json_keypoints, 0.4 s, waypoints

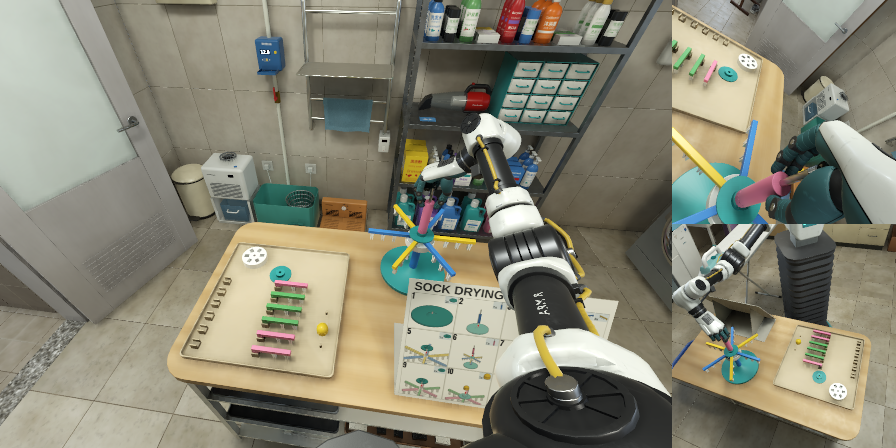R 486 -584 294, 0 0 -100, 83 56 0, 20, tips 15 28 125, 24 63 126, 6 64 125, -10 40 66, -21 39 60. Base. Head -30 42. Camera 64 -49 790, 64 -37 -67, -50 -87 0
{"arm": {"points": [486.7, -583.8, 414.4, 469.3, -595.0, 294.5, 502.8, -572.5, 294.3], "thumb": [14.6, 28.1, 124.7], "index": [24.0, 63.0, 125.7], "middle": [6.0, 63.9, 124.8], "ring": [-10.0, 40.2, 65.9], "little": [-21.2, 38.7, 59.7]}, "base": [0.0, 0.0, 0.000], "head": [-0.524, 0.731]}

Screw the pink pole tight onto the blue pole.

{"arm": {"points": [487.5, -584.7, 413.9, 476.4, -589.6, 294.0, 497.0, -578.8, 293.9], "thumb": [16.5, 45.3, 119.6], "index": [22.9, 54.8, 123.6], "middle": [6.0, 56.7, 122.9], "ring": [-10.0, 40.2, 63.9], "little": [-21.4, 39.0, 57.5]}}
